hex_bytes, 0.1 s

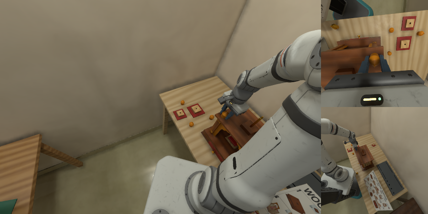R 333 543 353, 0 100 0, -39 0 92, 30. Base. Camera 819, 0 81 59, 100 0 0

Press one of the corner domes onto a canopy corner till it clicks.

8027FE819800800800FEE800800800
